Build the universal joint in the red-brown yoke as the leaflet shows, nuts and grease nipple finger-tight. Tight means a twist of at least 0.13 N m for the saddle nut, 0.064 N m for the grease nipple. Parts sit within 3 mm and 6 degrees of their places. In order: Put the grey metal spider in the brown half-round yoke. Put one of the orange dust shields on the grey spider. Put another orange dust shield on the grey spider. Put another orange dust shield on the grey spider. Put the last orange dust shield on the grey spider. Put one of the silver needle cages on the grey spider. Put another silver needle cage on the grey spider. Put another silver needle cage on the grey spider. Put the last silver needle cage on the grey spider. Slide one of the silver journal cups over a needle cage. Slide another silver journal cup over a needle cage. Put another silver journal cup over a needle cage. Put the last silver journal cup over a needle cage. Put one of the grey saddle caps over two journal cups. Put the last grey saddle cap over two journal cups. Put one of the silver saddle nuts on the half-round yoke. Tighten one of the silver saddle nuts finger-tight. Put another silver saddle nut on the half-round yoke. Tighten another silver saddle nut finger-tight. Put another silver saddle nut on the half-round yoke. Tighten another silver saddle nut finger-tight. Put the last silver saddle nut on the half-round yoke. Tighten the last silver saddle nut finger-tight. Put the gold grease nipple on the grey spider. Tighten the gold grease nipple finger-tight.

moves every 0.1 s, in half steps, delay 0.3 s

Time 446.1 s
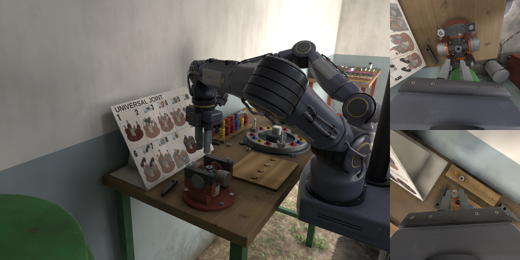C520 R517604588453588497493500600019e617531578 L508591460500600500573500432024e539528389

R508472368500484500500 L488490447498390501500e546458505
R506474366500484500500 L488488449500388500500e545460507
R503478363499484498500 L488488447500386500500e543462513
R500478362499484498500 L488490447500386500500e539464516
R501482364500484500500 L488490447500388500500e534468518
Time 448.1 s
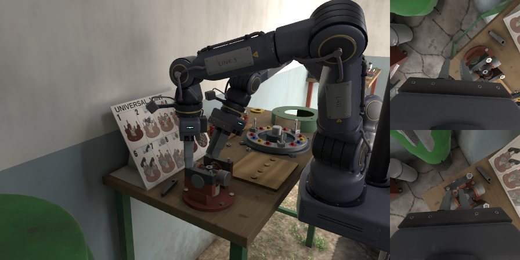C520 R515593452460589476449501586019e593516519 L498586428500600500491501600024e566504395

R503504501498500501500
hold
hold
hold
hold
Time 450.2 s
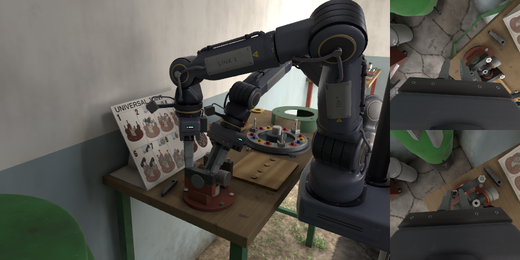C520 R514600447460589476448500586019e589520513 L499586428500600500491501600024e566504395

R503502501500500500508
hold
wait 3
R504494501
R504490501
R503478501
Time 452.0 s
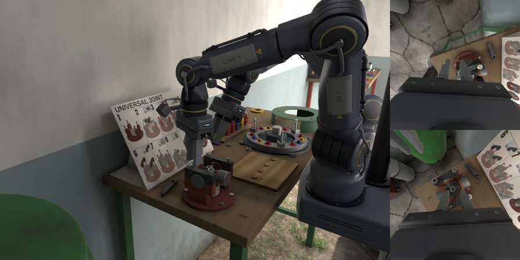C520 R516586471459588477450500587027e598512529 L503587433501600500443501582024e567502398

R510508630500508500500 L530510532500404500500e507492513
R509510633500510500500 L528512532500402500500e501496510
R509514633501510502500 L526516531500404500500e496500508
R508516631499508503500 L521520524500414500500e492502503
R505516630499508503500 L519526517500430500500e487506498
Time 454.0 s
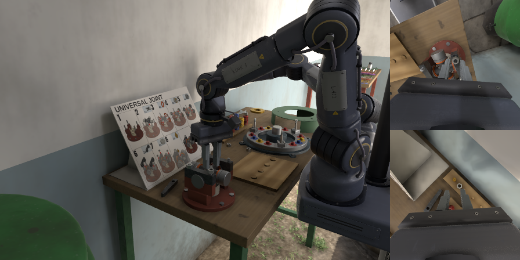C520 R508613597449585486474500597027e614544583 L514597447500600500415500448024e567500403

R492522496
R497510497
hold
R502500499
hold
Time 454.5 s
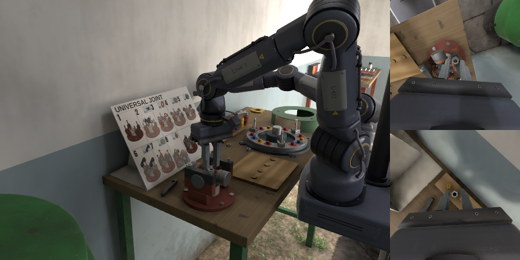C520 R501623598449585487474500597027e604556581 L514597447500600500415500448024e567500403

hold
L502502499
L501508497
L503514497
L502516499
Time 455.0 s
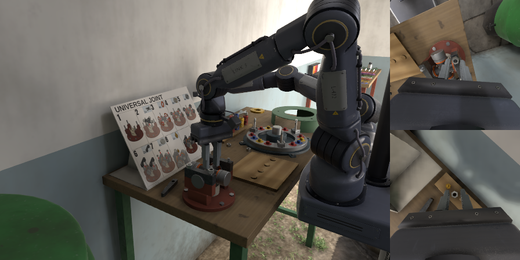C520 R501623598449585487475500597027e604556580 L514597447500600500415500448024e567500403

L502514499
L502508499
hold
hold
hold
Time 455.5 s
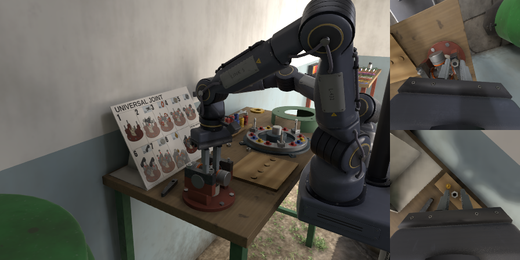C520 R501623598449585487475500597027e604556580 L514601447500600500415501448024e564501402

L502500499501500502486
hold
hold
hold
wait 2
L504498499500526500500
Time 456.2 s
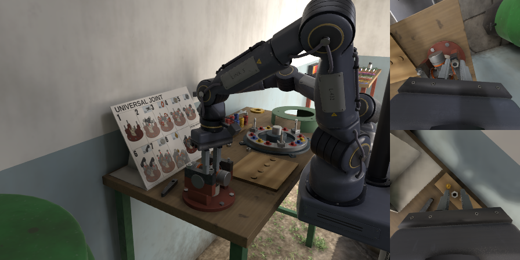C520 R501623598449585487475500597027e604556580 L514601447500600501415500448019e565501402

L504498499500574500493
L504498499500610500500e488514485
L504498499500620500500
L504498499500622500500
L504498499500624500500e484518478
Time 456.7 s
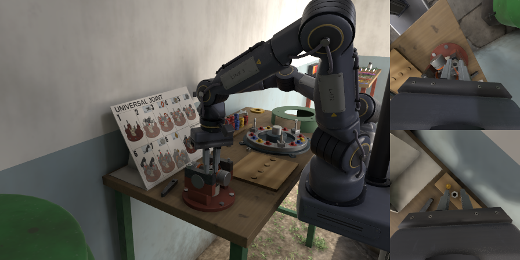C520 R501624598449585487475500597027e604556580 L514601447500600501402500479016e564501402

L504498499500622500500
L504498499500624500500e482524472
L504498499500624500500
L504498499500622500500e480532467
L504498499500624500500
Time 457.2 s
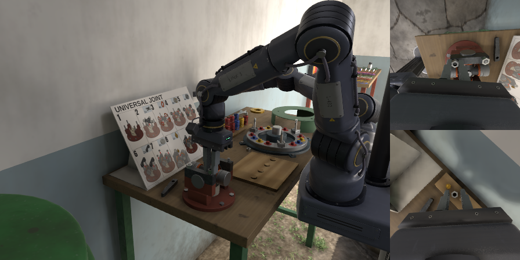C520 R501623598449585487475500597027e604556581 L514601447500600500436500576016e562505397

L504498499500624500500e475540464
L504498499500626500500
L504498499500624500500e473548465
L504498499500622500500
L504498499500624500500e471554466
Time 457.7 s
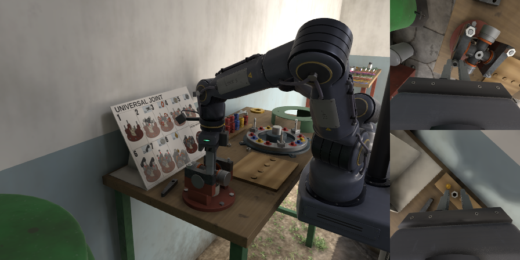C520 R501623598449585487475500597027e604556581 L514601447500600500539500592016e558512389

L502498499500622500500
L502498499500624500500e472556474
L502498499500622500500
L502498499500622500500e474554480
L502496499500624500500
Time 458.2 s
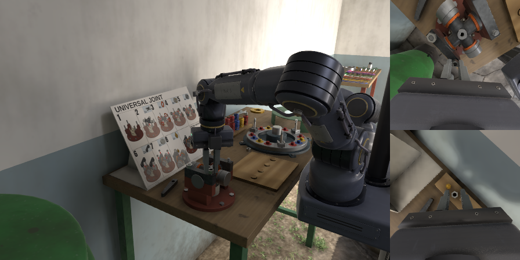C520 R501623598449585487475500597027e604556581 L514601447500600499600500508016e551525380

L502496499500624500500e476554485
L502496499500624500500
L502496499500624500500
L502496499500596500500e482538496
L502496499500552500500
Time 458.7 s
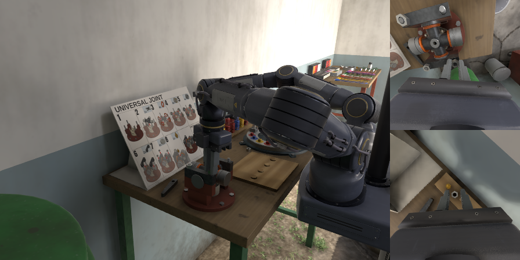C520 R501624598449585487475500597027e604556580 L514601447500600500553500415016e545538375

hold
hold
hold
L502496499500498500510
L502496499500498500508
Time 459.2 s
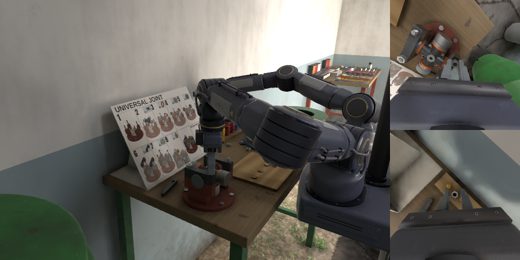C520 R501623598449585487475500597027e604556581 L514601447500600500500500400016e542546374

hold
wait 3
R502498499 L504500501500474500500
L504500501500428500500
L504498499500392500500e515460507
L502498499500380500500
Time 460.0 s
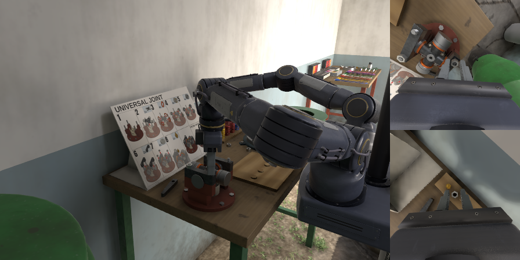C520 R501623598449585487475500597027e604556580 L514601447500600500501500400024e542546374

L502500499500378500500e517454513
L503498501500378500500
L504498501500376500500e520450521
L502498499500378500500
L502498499500376500500e521452524
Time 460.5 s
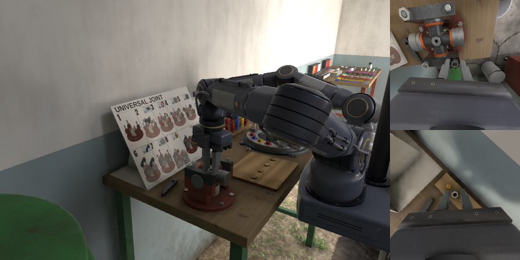C520 R501623598449585487475500597027e604556580 L514601447500600500576500435024e546536376

L502496499500378500500
L504498501500378500500e519454529
L504498499500376500500
L502498499500380500500e518458534
L502498499500376500500
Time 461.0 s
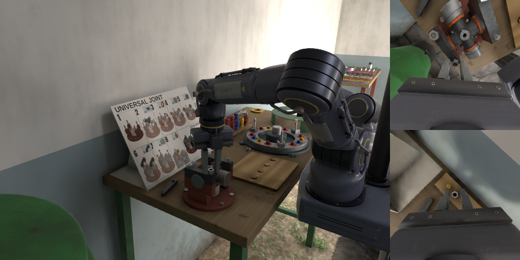C520 R501623598449585487475500597027e604556580 L514601447500600500593500538024e552522381

L503498501500378500500e516466535
L504498501500378500500
L502498499500378500500e513474530
L502498499500376500500
L502498499500378500500e509482525
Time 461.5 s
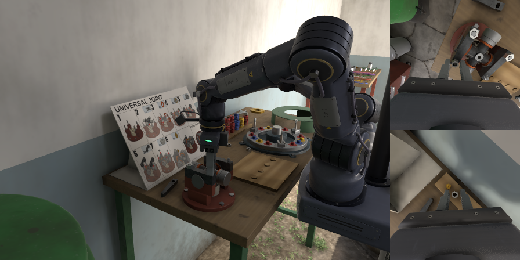C520 R501623598449585487475500597027e604556580 L514601447500600500508500600024e558511390

L504498499500378500500
L502498499500376500500
L502498499500378500500e506490517
L502498499500378500500
L502500499500378500500
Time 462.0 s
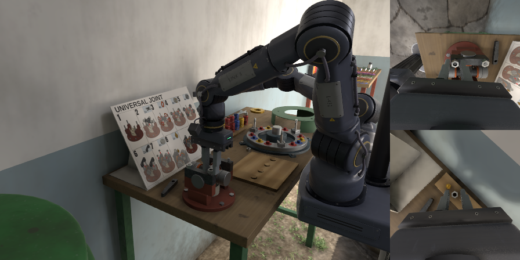C520 R501623598449585487475500597027e604556580 L514601447501600500415500553024e562504398

L503498501500404500500
L502498499500448500500
hold
hold
hold
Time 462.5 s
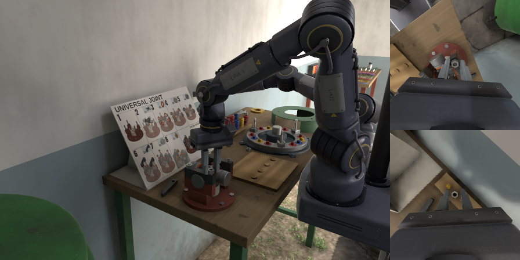C520 R501623598449585487475500597027e604556580 L514601447500600501410501456024e564501402

L502498499498500501485
Le494504494
hold
hold
hold
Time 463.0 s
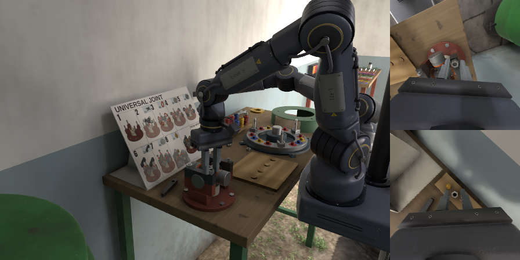C520 R501623598449585487475500597027e604556580 L514601447500600500414500449024e564501403

hold
L502500499501528502500
L502500499501574502500
L502500499500610500500e490512484
L502500499500622500500
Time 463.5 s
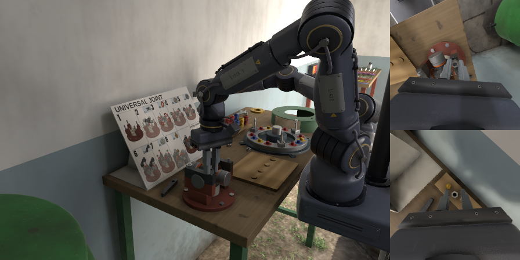C520 R501623598449585487475500597027e604556580 L514601447500600500413500450016e564502402

L504500499502624499500e486516477
L504500499500624500500
L504500499500624500500e484522474
L504500499500622500500
L504500499500624500500e480530469
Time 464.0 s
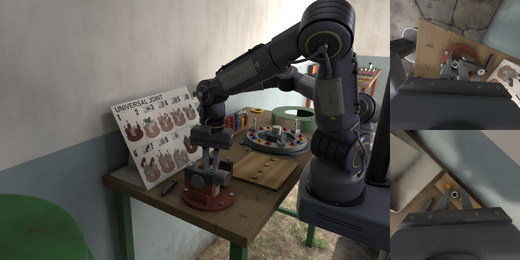C520 R501623598449585487475500597027e604556580 L514601447500600500410500544016e563503399

L504500499499626498500
L504500499499622498500e475536466
L504500499500624500500
L504500499500622500500e474544463
L504500499500622500500
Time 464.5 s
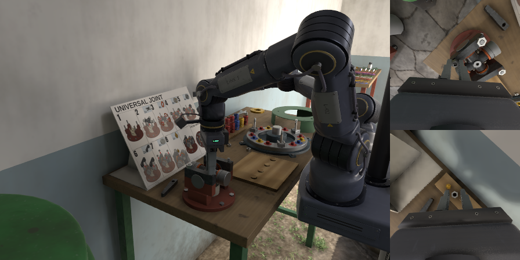C520 R501623598449585487475500597027e604556580 L514601447500600500498500600016e559509392

L504500499500622500500e471552466
L504500499500624500500
L504500499500624500500e470556470
L504500499500622500500
L504500499500624500500e473556478
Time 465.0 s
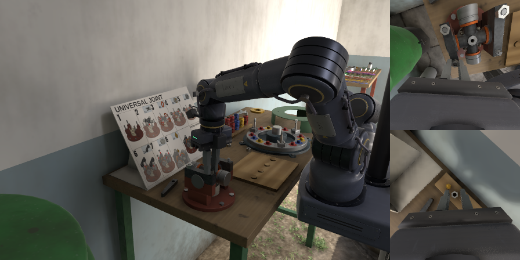C520 R501623598449585487475500597027e604556580 L514601447500600500588500548016e554520383

L504500499500626500500
L504500499500624500500e473556484
L504500499500624500500
L502500499500624500500e475554490
L502500499500624500500
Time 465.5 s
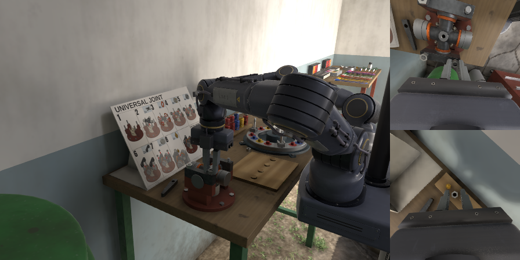C520 R501623598449585487475500597027e604556580 L514602447500600500583500444016e548533376

L502500499500598500500
L502498499500552500500
hold
hold
hold
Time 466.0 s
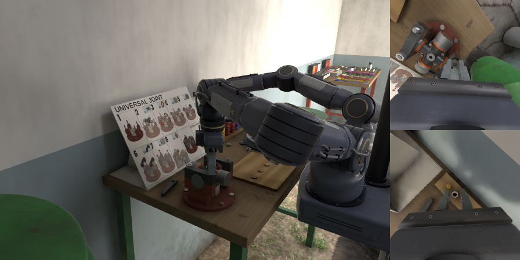C520 R501623598449585487475500597027e604556580 L514602447500600500501500400016e543545374

L502498499500500500510
L502498499500500500508
hold
hold
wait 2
L504500499500474500500e499498503
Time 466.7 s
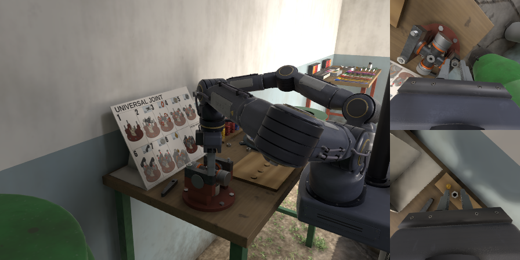C520 R501623598449585487475500597027e604556580 L514602447500600500499500400024e543545374

L504500499500428500500
L502498499500392500500e513460508
L503496501500378500500
L503498501500378500500e516452516
L504498501500376500500
L502498499500376500500e519452519
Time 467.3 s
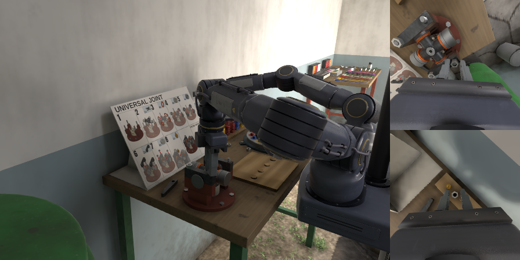C520 R501623597449585487475500597027e604556580 L514602447500600500541500409024e544541374

L502498499500376500500
L502498499500376500500e519452525
L503498501500376500500
L504498501500378500500e519454529
L504498499500378500500
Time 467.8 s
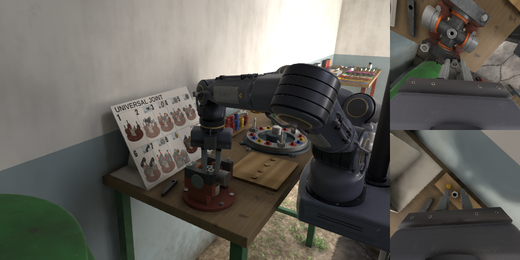C520 R501623598449585487475500597027e604556580 L514602447500600500600500494024e550528379

L502498499500378500500e520458533
L502498499500378500500
L502498499500378500500e516466533
L502498499500378500500
L502498499500378500500e513474530
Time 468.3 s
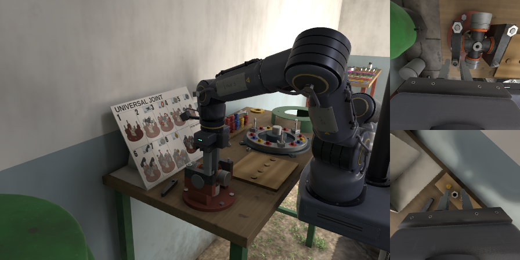C520 R501623598449585487475500597027e604556580 L514602447500600500551500586024e556515386

L503498501500378500500
L502498499500376500500
L504498499500376500500e510484522
L502498499500378500500
L504500499500378500500
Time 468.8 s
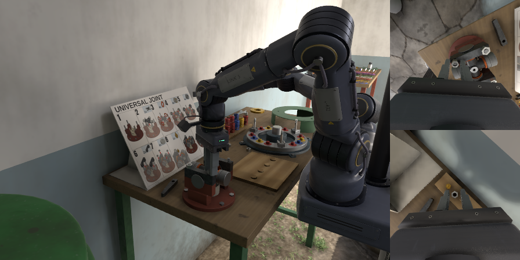C520 R501624598449585487475500597027e604556580 L514602447500600500448500586024e561507395

L502498499500376500500
L502498499500376500500e504492511
L502498499500402500500
L502498499500448500500
hold
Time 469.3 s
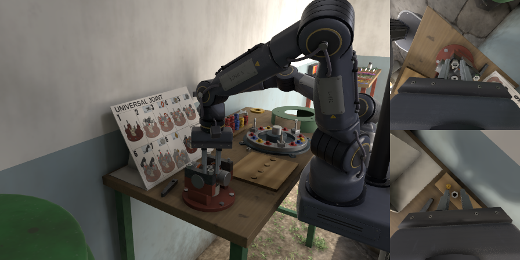C520 R501623598449585487475500597027e604556580 L514602447500600500400500493024e564502401

hold
hold
L502500499499502503485
hold
L502498499500500500500
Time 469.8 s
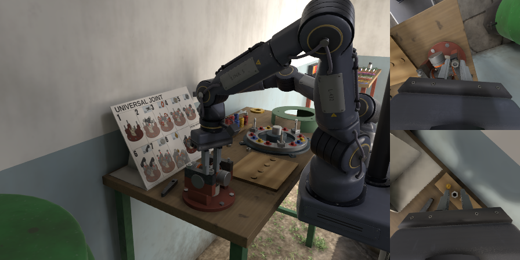C520 R501623598449585487475500597027e604556580 L514601447500600501413501451024e564502402

hold
hold
hold
L504498499500526500500
L504498499500572500500
L504498499500608500500e490512482
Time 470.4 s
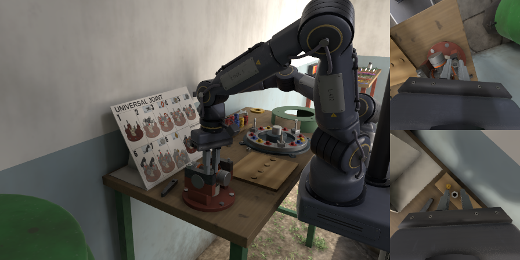C520 R501623598449585487475500597027e604556580 L514602447500600500413500451016e564502402

L504498499500622500500
L504498499500624500500
L504498499500626500500e486518477
L504498499500622500500
L504498499500622500500e482526472
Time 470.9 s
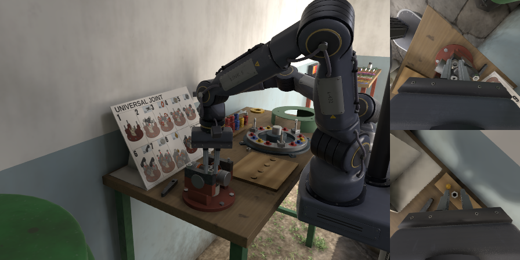C520 R501623598449585487475500597027e604556580 L514602447500600500401500513016e563503400

L504498499500626500500
L504498499500624500500e478532467
L504498499500624500500
L504498499500626500500e475542464
L504498499500624500500
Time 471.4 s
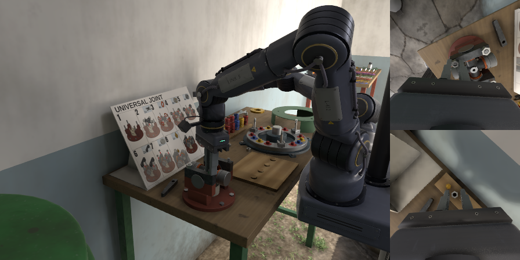C520 R501624598449585487475500597027e604556580 L514602447500600500466500594016e560508394

L504498499500622500500e473548465
L504498499500622500500
L504498499500624500500e470554468
L504498499500624500500
L504498499500626500500e472556474
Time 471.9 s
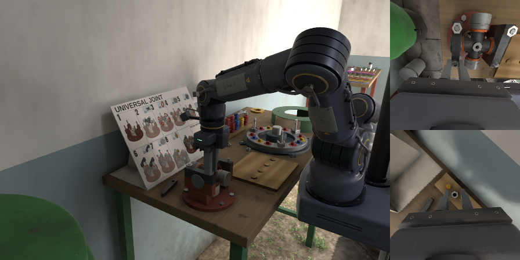C520 R501623598449585487475500597027e604556580 L514602447500600500569500573016e555517385

L504498499500622500500
L504498499500622500500e472556482
L504498499500626500500
L504498499500626500500e474556488
L504498499500624500500
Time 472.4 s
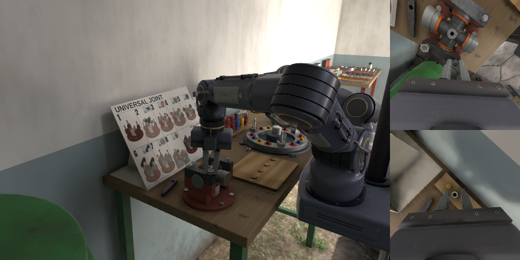C520 R501623598449585487475500597027e604556581 L514602447500600500596500473016e549530377

L504498499500622500500e478550493
L504498499500598500500
L504498499500552500500
hold
hold
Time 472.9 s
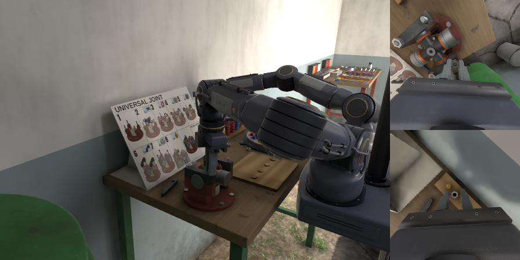C520 R501623598449585487475500597027e604556580 L514602447500600500520500402016e543544374

hold
L504498499500500500510
L504498499500500500508
hold
hold
L503498501500472500500
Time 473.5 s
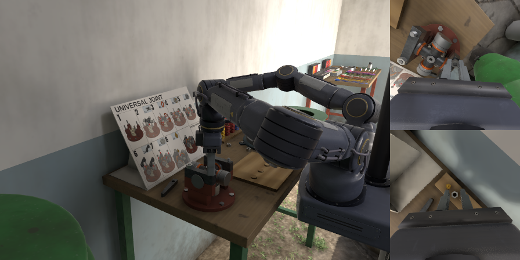C520 R501623598449585487475500597027e604556580 L514602447500600500497500400016e542546373

L501498502500426500500e505474509
L502498499498392501500
L503498501500378500500e515456512
L504498501500378500500
L502498499500376500500
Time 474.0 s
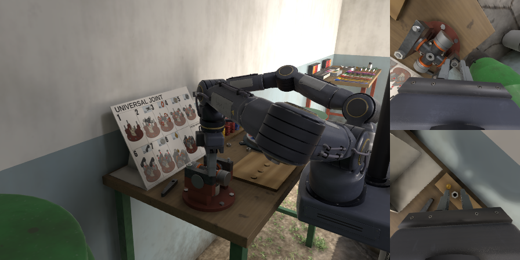C520 R501623597449585487475500597027e604556580 L514602447500600500519500402024e543544374

L502498499500378500500e519452519
L502498499500376500500
L502498499500380500500e519454523
L502498499500378500500
L503498501500376500500e519454529
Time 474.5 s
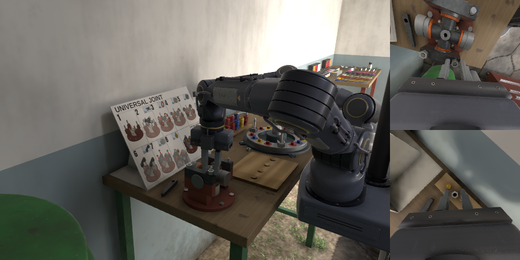C520 R501623598449585487475500597027e604556580 L514602447500600500596500472024e549531378

L504498501500376500500
L503498501500378500500e520458531
L504498499500376500500
L502498499500378500500e516464533
L502498499500378500500
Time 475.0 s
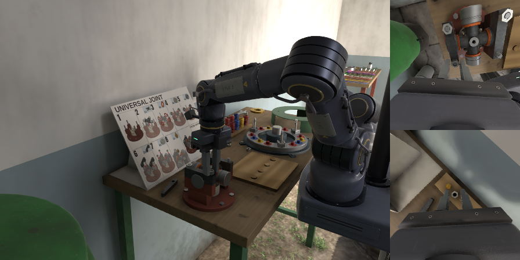C520 R501623598449585487475500597027e604556580 L514602447501600500570500571024e554518385

L502498499500378500500e513474530
L502498499500378500500
L502498499500378500500e511482526
L502498499500378500500
L504498499500376500500e507486521
